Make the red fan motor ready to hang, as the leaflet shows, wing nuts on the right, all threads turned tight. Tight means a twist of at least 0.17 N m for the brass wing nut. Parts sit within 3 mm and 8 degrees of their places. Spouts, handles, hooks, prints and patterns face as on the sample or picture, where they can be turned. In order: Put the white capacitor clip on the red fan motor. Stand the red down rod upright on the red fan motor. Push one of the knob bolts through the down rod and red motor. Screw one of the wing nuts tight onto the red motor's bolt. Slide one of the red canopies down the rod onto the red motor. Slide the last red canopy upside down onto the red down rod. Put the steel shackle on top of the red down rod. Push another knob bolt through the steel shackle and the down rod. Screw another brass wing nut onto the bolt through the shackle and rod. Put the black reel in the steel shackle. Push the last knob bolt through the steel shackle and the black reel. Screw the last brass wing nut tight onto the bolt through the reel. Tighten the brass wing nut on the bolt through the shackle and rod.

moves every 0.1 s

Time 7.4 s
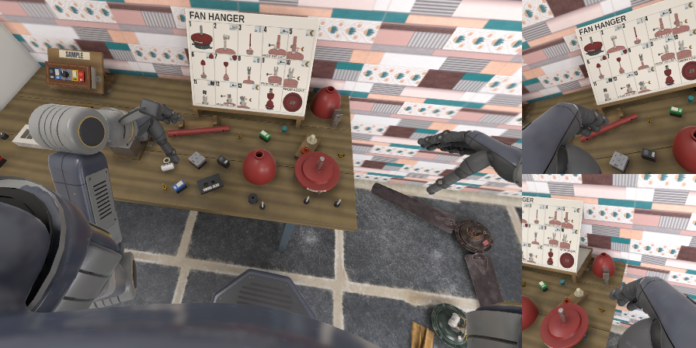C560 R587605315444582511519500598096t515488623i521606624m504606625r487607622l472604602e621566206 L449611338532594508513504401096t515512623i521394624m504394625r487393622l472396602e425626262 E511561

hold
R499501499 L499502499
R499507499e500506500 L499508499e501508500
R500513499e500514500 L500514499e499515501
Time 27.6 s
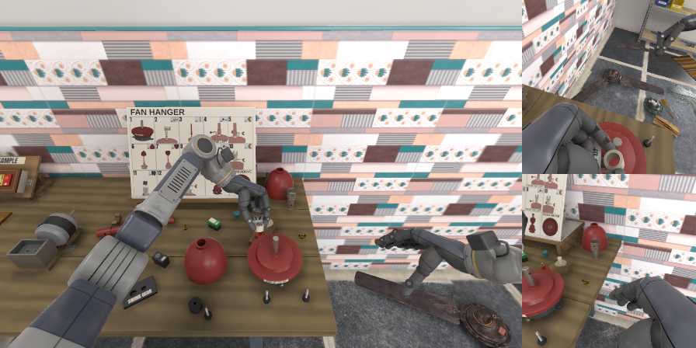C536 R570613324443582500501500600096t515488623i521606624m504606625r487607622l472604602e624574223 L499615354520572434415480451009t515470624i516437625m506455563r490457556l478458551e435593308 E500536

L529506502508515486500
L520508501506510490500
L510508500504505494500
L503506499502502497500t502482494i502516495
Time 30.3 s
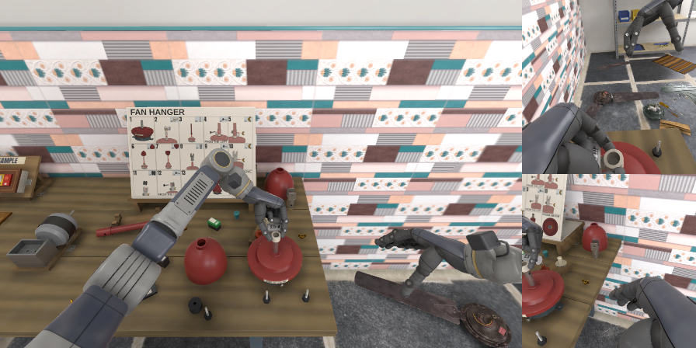C536 R570613324443582500501500600096t515488623i521606624m504606625r487607622l472604602e624574223 L510623352517585451404504472009t516469624i515437626m506455563r490457556l478458551e440598307 E500536

L499501497510500502500
L499502498508500502500
L499501498504500502500t500484495
hold
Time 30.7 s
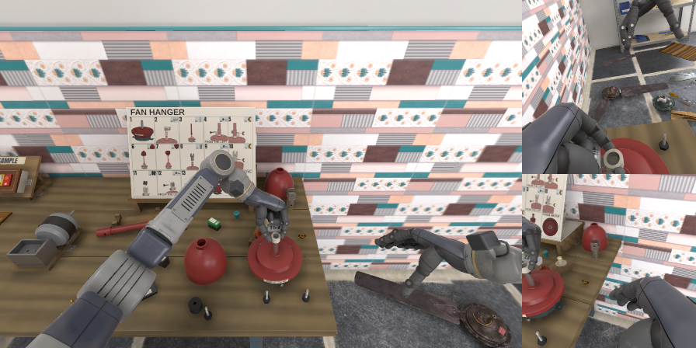C536 R570613324443582500501500600096t515488623i521606624m504606625r487607622l472604602e624574223 L510624352515590459404504473009t516469624i515437626m506455563r490457556l478458551e437600306 E500536

L499500499
hold
L499500499t501481493i503521492
L499505499t502472489i505529487
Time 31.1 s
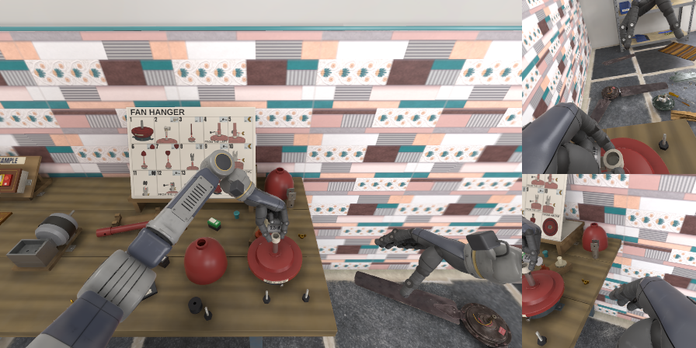C536 R570613324443582500501500600096t515488623i521606624m504606625r487607622l472604602e624574223 L510624352515590459404503473008t515469624i515437625m506455563r490457556l478458551e437600306 E500536

L499509499t503471488i506530486
L499511499t503470488i506531486
L499511499
L499507499
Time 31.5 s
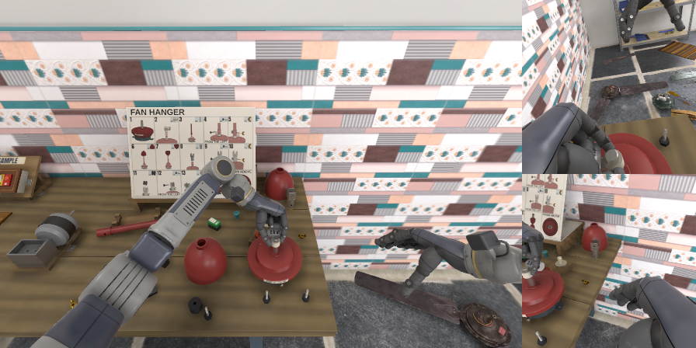C536 R570613324443582500501500600096t515488623i521606624m504606625r487607622l472604602e624574223 L510629352515590459404503473008t515469624i515437625m506455563r490457556l478458551e438601305 E500536

hold
hold
hold
L499505499
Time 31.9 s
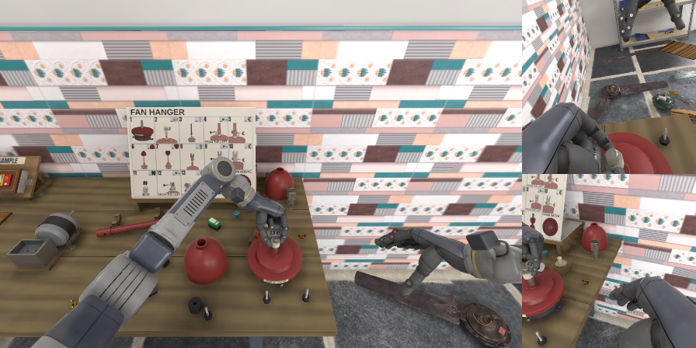C536 R570613324443582500501500600096t515488623i521606624m504606625r487607622l472604602e624574223 L510629352515590459404503473008t515469624i515437625m506455563r490457556l478458551e438602305 E500536

L499510499
L499513499
L499513499
L499512499
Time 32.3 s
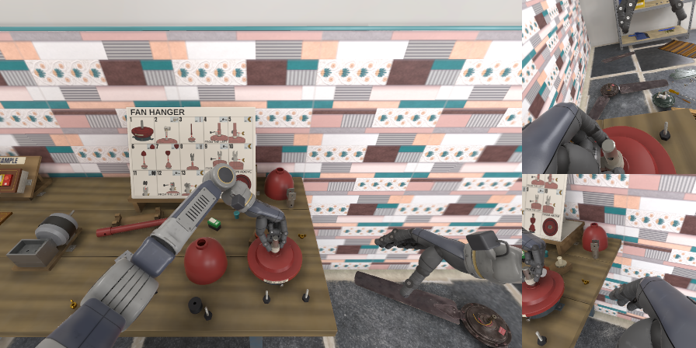C536 R570613324443582500501500600096t515488623i521606624m504606625r487607622l472604602e624574223 L510634352515590459404503473008t515469624i515437625m506455563r490457556l478458551e438603304 E500536

L499511499
L499507498
hold
hold
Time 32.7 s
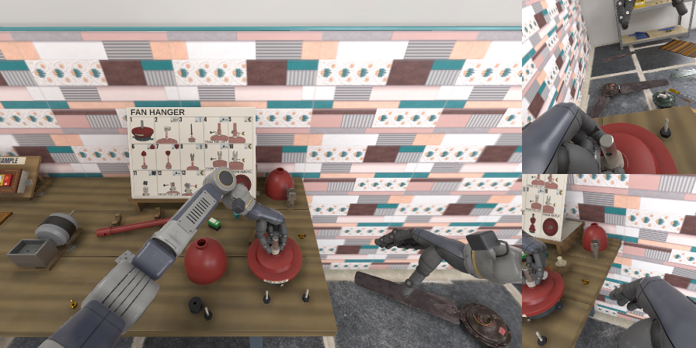C536 R570613324443582500501500600096t515488623i521606624m504606625r487607622l472604602e624574223 L510636352515590459404504473008t516469624i515437625m506455563r490457556l478458551e439604303 E500536

L499500499500498500500
L499498499500497500500
hold
L499499499500499499500
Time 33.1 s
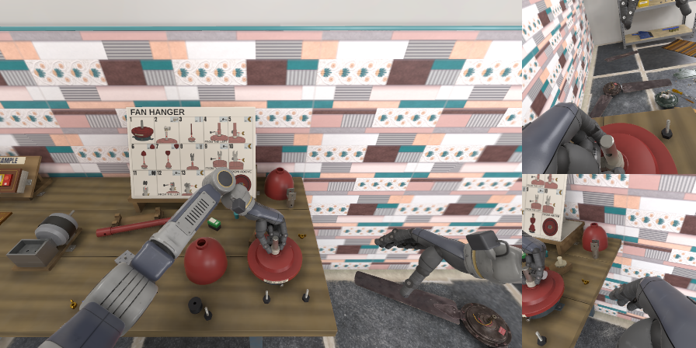C536 R570613324443582500501500600096t515488623i521606624m504606625r487607622l472604602e624574223 L510636352516590459405503470008t516469624i515437625m506455563r490457556l478458551e438605302 E500536

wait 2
Lt501484495i503516495
Lt501500500i500501500
Lt500502500i500499500
Lt500503500i500498500
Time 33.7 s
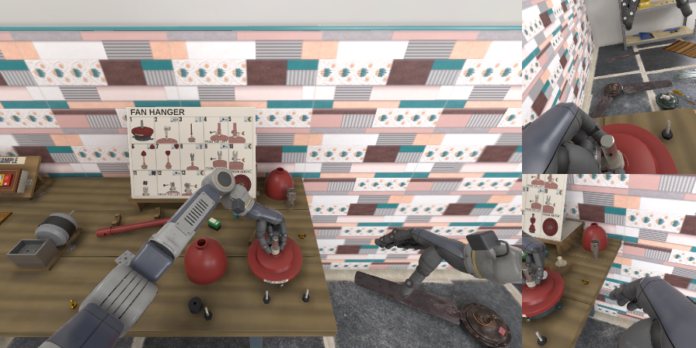C536 R570613324443582500501500600096t515488623i521606624m504606625r487607622l472604602e624574223 L510636352516590459405504470011t516471624i515435626m506455563r490457556l478458551e438605302 E500536

Lt500503500i500497500
Lt500507500i500493500m500500502r500501502l500501501
Lm500501507r500504503l501503503
Lm500502507r500501505l500501504
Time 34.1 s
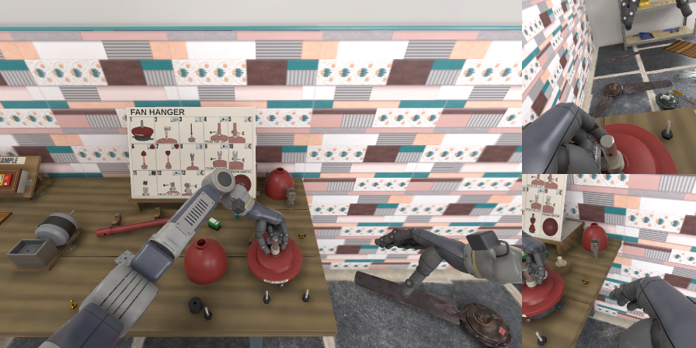C536 R570613324443582500501500600096t515488623i521606624m504606625r487607622l472604602e624574223 L510636352516590459405504470020t516477624i515429626m506455565r490458557l478459552e438605302 E500536

Lm500501508r500501504l500501503
Lm500500505r500499505l500499504
Lt499500500m500500502r500501505l501501504
Lm500500502l501501504
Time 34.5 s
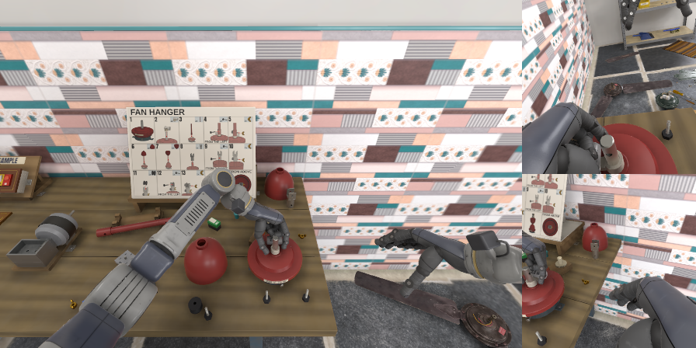C536 R570613324443582500501500600096t515488623i521606624m504606625r487607622l472604602e624574223 L510636352516590459405504470022t516479624i515428626m506457573r490459563l478460557e438605302 E500536

L499498499r500500502
L498497500r500500501
L498494502r500500501
L497490503
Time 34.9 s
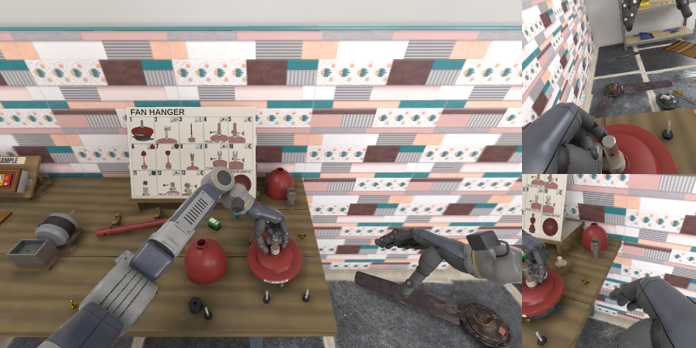C536 R570613324443582500501500600096t515488623i521606624m504606625r487607622l472604602e624574223 L510635353516590459405504470021t515479624i515428626m507457574r490460565l479461559e438605303 E500536

L496483505
L495475509
L495474510e500480511
L495480508
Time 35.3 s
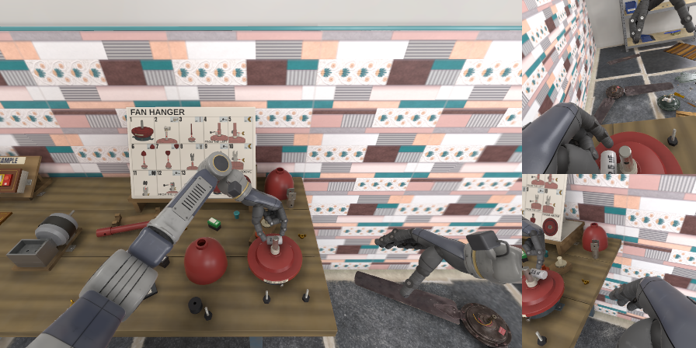C536 R570613324443582500501500600096t515488623i521606624m504606625r487607622l472604602e624574223 L508627356517590460405504470021t515479624i515428626m507457574r490460566l479461559e438599306 E500536

L496487505
hold
L499498499
hold
hold
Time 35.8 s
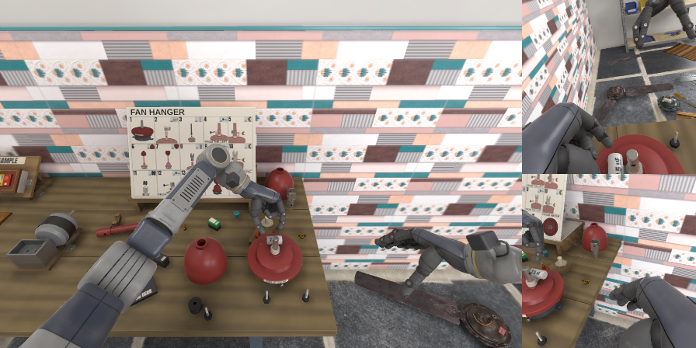C536 R570613324443582500501500600096t515488623i521606624m504606625r487607622l472604602e624574223 L507622358516590459405504470021t515479624i515428626m507457574r490460566l479461559e438596308 E500536

Li500499500m500500501
Lt500508501i501490501m499499511
Lt500520502i504479502m498488533
Lt500529499i504472499m497459547
Lt501526498i506479498m501439539
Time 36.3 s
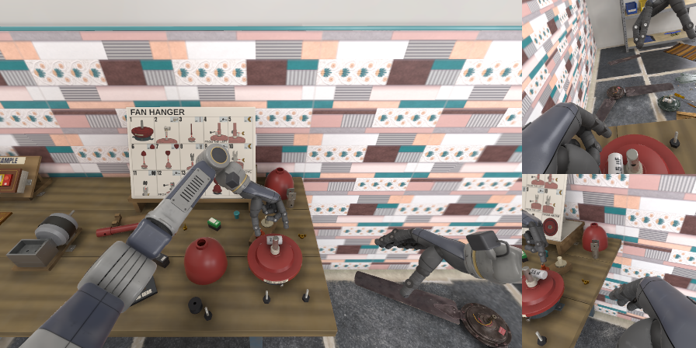C536 R570613324443582500501500600096t515488623i521606624m504606625r487607622l472604602e624574223 L507622358516590459405504470054t515496626i518407628m505446607r490460566l479461559e438596308 E500536

Li505487497m502450519
Li504494498m502472502
Lm501491499
hold
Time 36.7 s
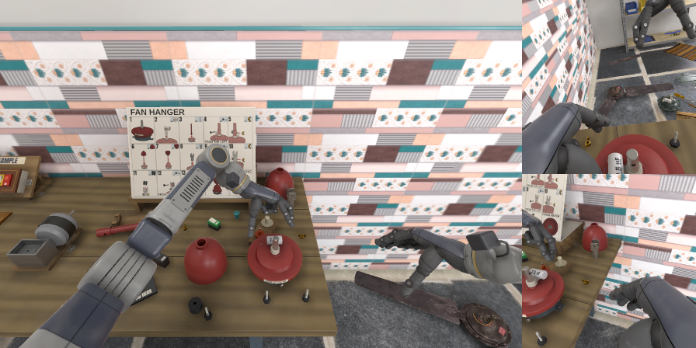C536 R570613324443582500501500600096t515488623i521606624m504606625r487607622l472604602e624574223 L507622358516590459405504470096t516512623i523396625m506396625r490460566l479461559e438596308 E500536

hold
hold
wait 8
L492499501501497502500t499488501i500505500m500508500
L484498504501494503500t499484501i500510500m500512500
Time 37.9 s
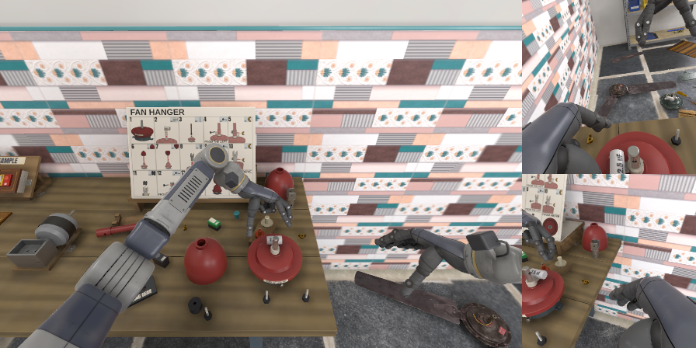C536 R570613324443582500501500600096t515488623i521606624m504606625r487607622l472604602e624574223 L505622359516591461406502467091t515506624i523402627m506398625r490460566l479461559e437596307 E500536

L471497507501490504500t500485501m500512500
L460497509501485506500t500489500m500512500
L449498512502481508500t500487500i501506499m500512500
L443498514503478509500t500487500i501510500m500512500
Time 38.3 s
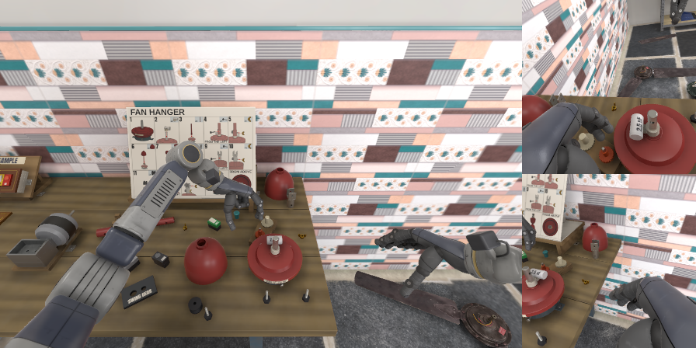C536 R570613324443582500501500600096t515488623i521606624m504606625r487607622l472604602e624574223 L486622365516593467417495445062t515489625i524411626m506414625r490460566l479461559e427599304 E500536

L441500513503477509500t500488500i500511500m500512500e467503485
L440502512504477508500t500491500i500511500m500512500e468503483
L440504512505477508500t500498500i500512500m500505500e472505482
L440506511505477508500t500498500i500505500m500505500
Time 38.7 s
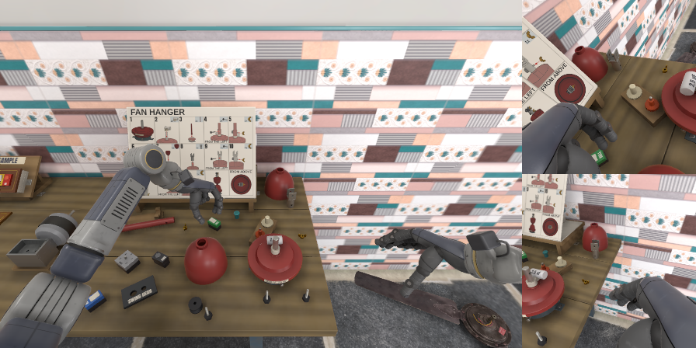C536 R571613324443582500501500600096t515488623i521606624m504606625r487607622l472604602e624574223 L463623370514596477439490421040t515480625i524424626m506425625r490460566l479461559e413601296 E500536

L441508510505476507500t500502500i500502500m500501500
L441509510506476507500t500493499i499503499m500505499r500500499
L442511509507478507500t500498500i500503500m500502500r499500500
L442511509508479506500t501491498i500506499m500504499r500500499e487508480
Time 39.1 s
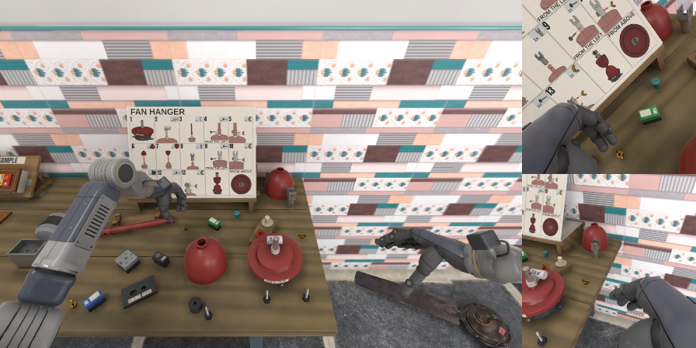C536 R571613324443582500501500600096t515488623i521606624m504606625r487607622l472604602e624574223 L434628377509599492476495403033t515477624i523429625m506429625r490460566l479461559e405605287 E500536

L442512509508479506500t500501500i501500500m500499500r500500501e489508480
L441513509509479506500i500499500m500499500e492510482
L442514509510480505500m500499501e495510484
L443512508509482505500
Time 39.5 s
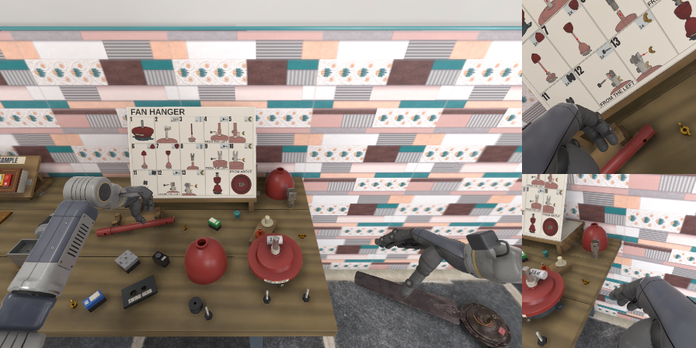C536 R571613324443582500501500600096t515488623i521606624m504606625r487607622l472604602e625574223 L408634382502600508507508401034t515477624i524428625m506428625r490460566l479461559e401609279 E500536

L449511507508485505500
L457509507508487504500
L470506505506491503500
L481503503504495502500
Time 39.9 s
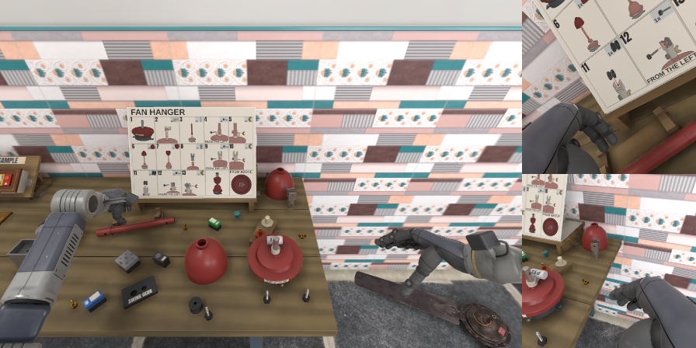C536 R571613324443582500501500600096t515488623i521606624m504606625r487607622l472604602e625574223 L391637385495598517523518404034t515477624i524428625m506429626r490460566l479461559e401612276 E500536

L491501501502497501500
hold
hold
hold
hold
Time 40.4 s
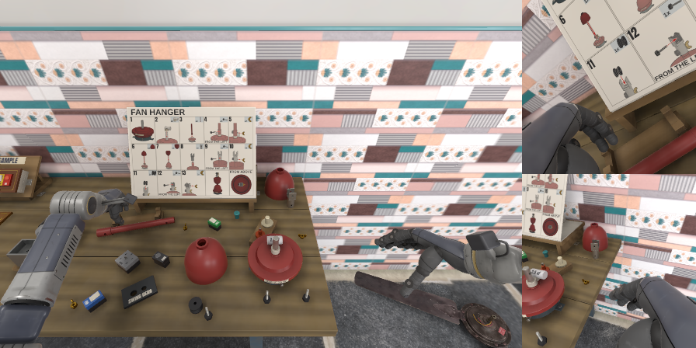C536 R571613324443582500501500600096t515488623i521606624m504606625r487607622l472604602e625574223 L389638386494598518525519405034t515477624i524428625m506429626r490460566l479461559e401612275 E500536

L501500499
L502500500
hold
hold
hold
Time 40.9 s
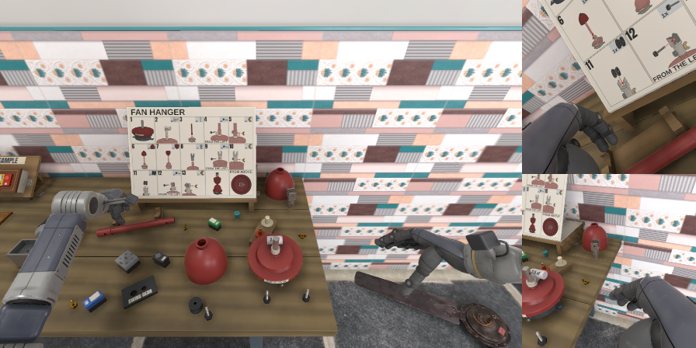C536 R571613324443582500501500600096t515488623i521606624m504606625r487607622l472604602e625574223 L390638386494598518525519405034t515477624i524428625m506429626r490460566l479461559e401612276 E500536

L499507500498500499500
L499515502495500499500
L499523505494500498500
L498526505494500498500
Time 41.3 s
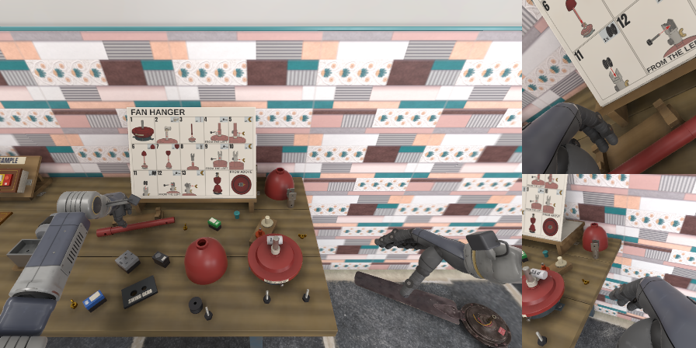C536 R571613324443582500501500600096t515488623i521606624m504606625r487607622l472604602e625574223 L390642387495599513525514404034t515477624i524428625m506429626r490460566l479461559e402611279 E500536

L498524503496500499500
L499519501e501499504
L499514500500500500500
L499509499
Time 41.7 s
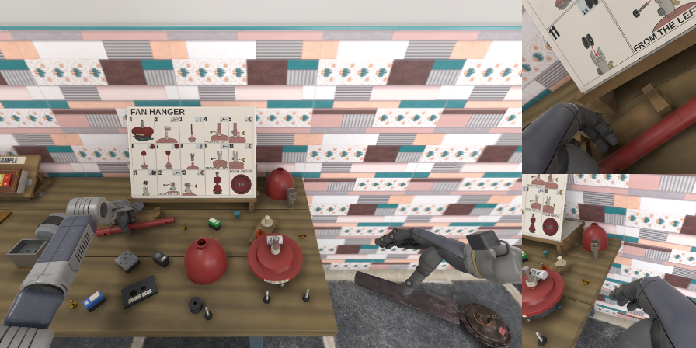C536 R571613324443582500501500600096t515488623i521606624m504606625r487607622l472604602e625574223 L389653388497600508525509404034t515477624i524428625m506429626r490460566l479461559e403610281 E500536

L501504499
L500501499
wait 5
L499501499
hold
hold
Lt500496500i500504500m500504500
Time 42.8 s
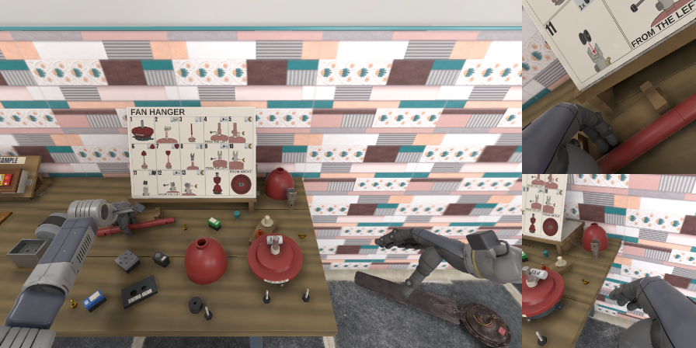C536 R571613324443582500501500600096t515488623i521606624m504606625r487607622l472604602e624574223 L389654388497600508525509404034t515477624i524428625m506429625r490460566l479461559e404610281 E500536

Lt500495500i500505500m500505500
Lm500505500
L500501499t500496500i500505500m500505500
Lt500497500i500505500m500505500
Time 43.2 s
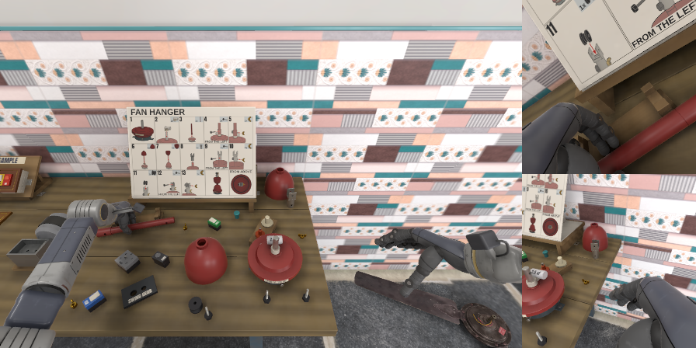C536 R571613324443582500501500600096t515488623i521606624m504606625r487607622l472604602e624574223 L389654388497600509525509404025t515473624i524432625m506433625r490460566l479461559e404610281 E500536

L500501499t500501500i500505500m500505500
Li500506500m500505500
Li500507500m500505500
Li500506500m500505500
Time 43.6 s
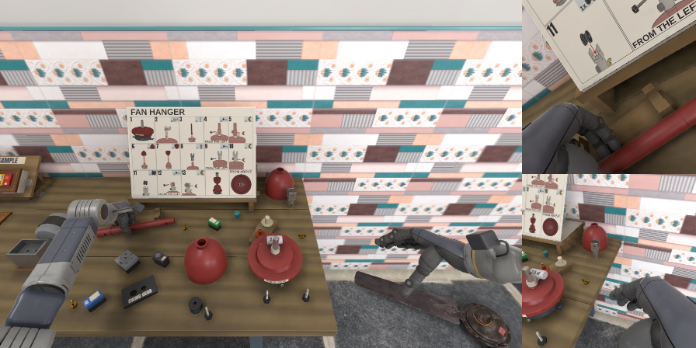C536 R571613324443582500501500600096t515488623i521606624m504606625r487607622l472604602e624574223 L389654388497600509525509404021t515474624i524437626m506439626r490460566l479461559e403610281 E500536

Li500507500m500501500
Li500508499
Li499508499
Lt500494499i499505498m500503499
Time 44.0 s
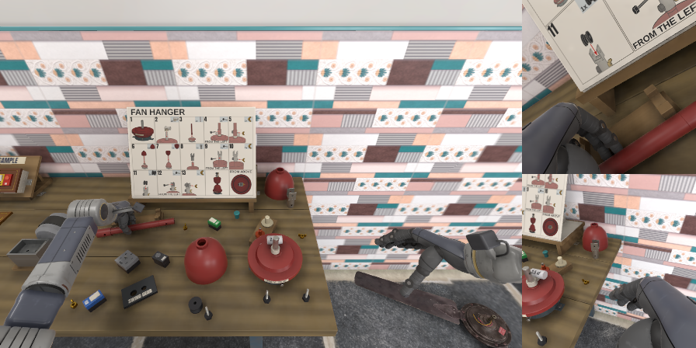C536 R571613324443582500501500600096t515488623i521606624m504606625r487607622l472604602e624574223 L389654389497600509525509404020t515477625i525443626m506441626r490460566l479461559e403610281 E500536

Lt501484497i498507497m500507497r500500498l500500499
Lt502476493i497511495m499511495r500500497l501500497
Lt503474492i497512495m499510495
Lt503474492i497513495m499511495r500500497
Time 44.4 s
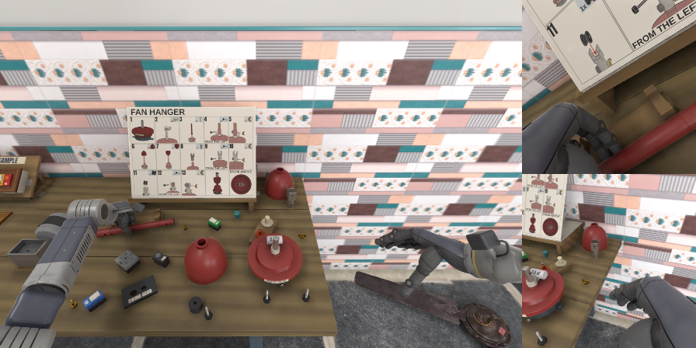C536 R571613324443582500501500600096t515488623i521606624m504606625r487607622l472604602e624574223 L389654388497600509525509404016t514475624i524444626m506443625r490460564l479461558e403610281 E500536

Lr500500497l501500497
hold
Lr500500497
Lr500500497l500500498
Lt502481495i498510497m499508497r500500498
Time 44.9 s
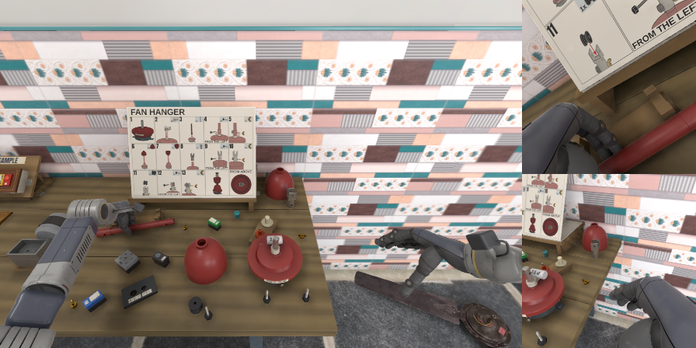C536 R571613324443582500501500600096t515488623i521606624m504606625r487607622l472604602e624574223 L389654389497600509525509404016t514474624i524444626m506443625r490460559l479461553e403610281 E500536

Lt501493499i499503499m500503499r500500501l501500500
Lt500501500i500499500m500499500l500500501
Lt500502500i500498500m500498500
Lt500503500i500496500m500496500l500500501
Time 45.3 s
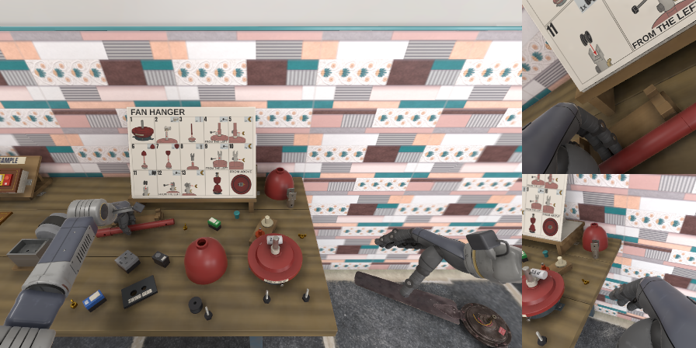C536 R571613324443582500501500600096t515488623i521606624m504606625r487607622l472604602e624574223 L389654388497600509525509404020t514477625i524443626m506442625r491460561l479461554e403610281 E500536

Lt500503500i500495500m500496500
Lt501507500i501484500m500488500r500500502l500500502
Lt501504500i500482499
Lt501500500i500483499r500500502
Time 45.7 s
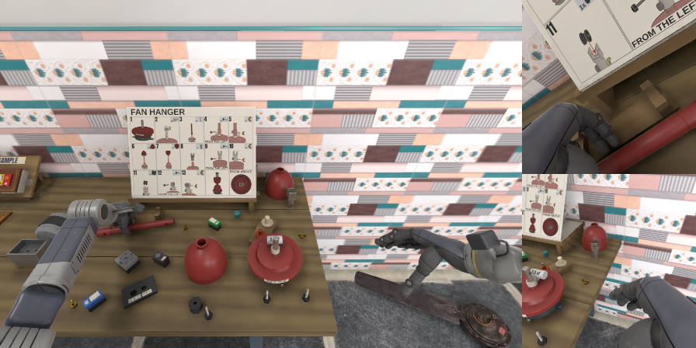C536 R571613324443582500501500600096t515488623i521606624m504606625r487607622l472604602e625574223 L389654388497600508525509404038t515482625i524428625m506431625r491460562l479461556e404610281 E500536

Lt500496500i499489499m500497500r500500502l500500502
Li500500501m500497500r500500502
Lt500496500i500505501r500500502
Li500507501l500500502
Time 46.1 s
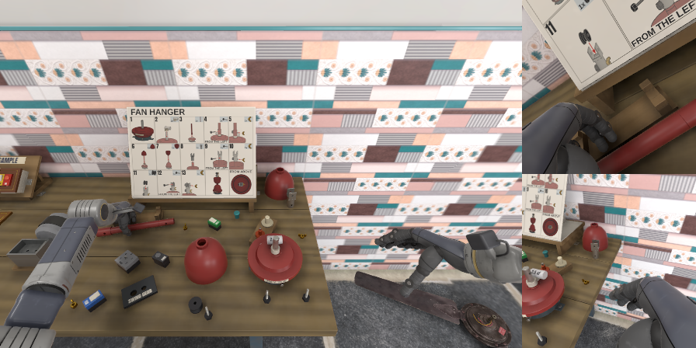C536 R571613324443582500501500600096t515488623i521606624m504606625r487607622l472604602e625574223 L389654388497600508525509404037t515478625i524425625m506428625r491460565l478461558e404610281 E500536

Li500505500m500499501r499500502
Lt500500499i500504500m500500501
Li500504499m500501500
Lt500501500i500503500
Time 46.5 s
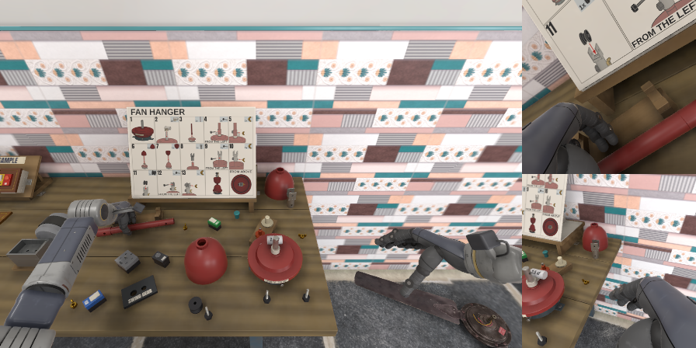C536 R571613324443582500501500600096t515488623i521606624m504606625r487607622l472604602e624574223 L389654388497600508525509404034t515477624i524429625m506428625r490460566l478461559e404610281 E500536

hold
hold
L500495498
L500489498
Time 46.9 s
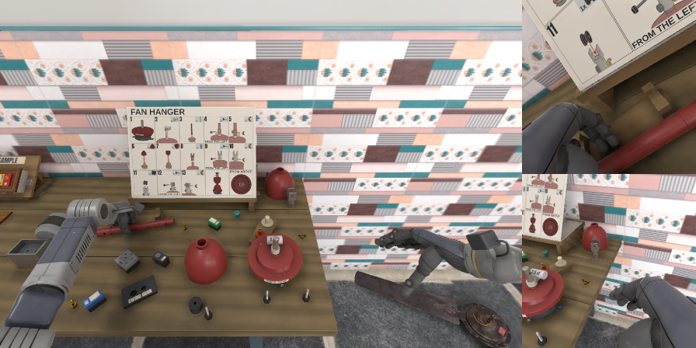C536 R571613324443582500501500600096t515488623i521606624m504606625r487607622l472604602e625574223 L389653388497600508525509404034t515478625i524430626m506429625r490460566l478461559e403610280 E500536

L500481498i500499500
L500476496
L500473492503500501500
L500474489507500502500
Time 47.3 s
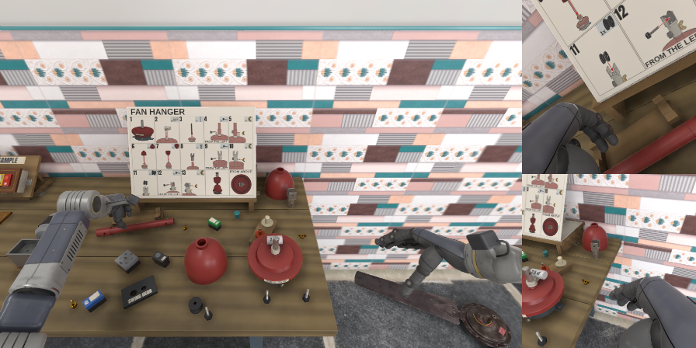C536 R571613324443582500501500600096t515488623i521606624m504606625r487607622l472604602e625574223 L389643386495599512525512404034t515478625i524429626m506429625r490460566l478461559e402610279 E500536

L502479490509500502500
L504485493508501502500
L504492497505501501500
hold
